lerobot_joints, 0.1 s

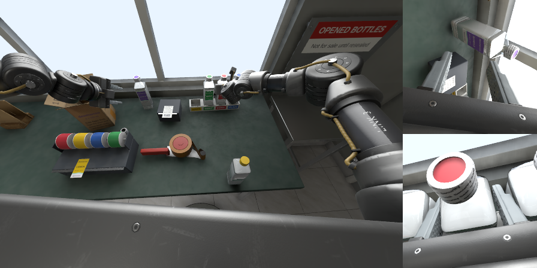R joints 90 10 -121 74 -22 -41 -44, 777 -68 941, 86 13 -49, 14 -99 0, 62. L joints 109 69 -117 117 -42 -23 30, 585 407 1012, 68 -10 -72, 71 -11 69, 51. Torso joints 744. Base. Camera 121 5 1427, 56 4 -83, 6 -100 0
{"right_j1.pos": 90.1, "right_j2.pos": 10.2, "right_j3.pos": -120.6, "right_j4.pos": 74.3, "right_j5.pos": -22.5, "right_j6.pos": -41.3, "right_j7.pos": -44.2, "right_grip.pos": 57, "left_j1.pos": 108.8, "left_j2.pos": 68.8, "left_j3.pos": -116.6, "left_j4.pos": 116.6, "left_j5.pos": -42.3, "left_j6.pos": -23.4, "left_j7.pos": 30.4, "left_grip.pos": 46, "t1.pos": 743.6, "forward.pos": 0.0, "left.pos": 0.0, "turn_left.pos": 0.0}

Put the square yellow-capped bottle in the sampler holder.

{"right_j1.pos": 91.3, "right_j2.pos": 12.0, "right_j3.pos": -119.7, "right_j4.pos": 79.8, "right_j5.pos": -24.6, "right_j6.pos": -44.5, "right_j7.pos": -42.7, "right_grip.pos": 57, "left_j1.pos": 108.9, "left_j2.pos": 68.8, "left_j3.pos": -116.6, "left_j4.pos": 116.8, "left_j5.pos": -42.5, "left_j6.pos": -23.5, "left_j7.pos": 30.5, "left_grip.pos": 46, "t1.pos": 743.5, "forward.pos": -0.1, "left.pos": 0.0, "turn_left.pos": 0.0}
